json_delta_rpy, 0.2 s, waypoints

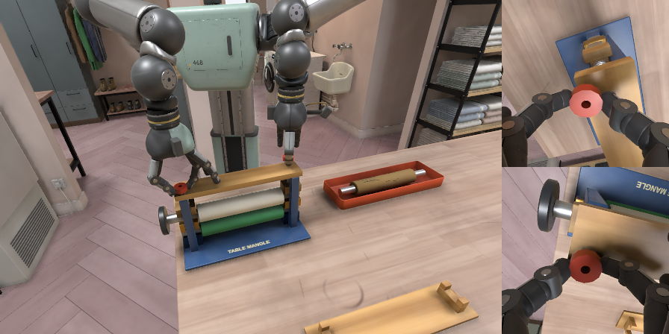R 617 15 214, 0 0 -100, -64 76 0, 21, tips 0 -20 144, 23 78 145, 0 19 146, -23 78 145. L 473 255 213, 0 -1 -100, 100 -1 0, 21, tips 0 21 144, 23 -78 145, 0 -18 146, -23 -78 145. Base. Camera 1071 243 544, -85 -12 -52, -11 99 -5

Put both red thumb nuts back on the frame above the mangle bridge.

{"right": {"position": {"x": -1.0, "y": -0.3, "z": -0.8}, "rotation": {"roll": -0.1, "pitch": 0.1, "yaw": -49.5}, "grip": 0.05, "thumb": {"thumb_x": 0.0, "thumb_y": 22.3, "thumb_z": -9.6}, "index": {"index_x": 0.0, "index_y": 0.1, "index_z": -0.1}, "middle": {"middle_x": 0.0, "middle_y": -33.1, "middle_z": -16.1}, "ring": {"ring_x": 0.0, "ring_y": -0.4, "ring_z": 0.2}}, "left": {"position": {"x": -0.2, "y": 2.5, "z": -3.2}, "rotation": {"roll": 0.7, "pitch": -0.3, "yaw": -49.8}, "grip": 0.05, "thumb": {"thumb_x": 0.0, "thumb_y": -22.3, "thumb_z": -9.2}, "index": {"index_x": 0.0, "index_y": -0.7, "index_z": 0.1}, "middle": {"middle_x": 0.0, "middle_y": 32.9, "middle_z": -17.0}, "ring": {"ring_x": 0.0, "ring_y": 0.0, "ring_z": -0.1}}, "base": {"forward": 0.1, "left": -0.1, "turn_left": 0.0}}
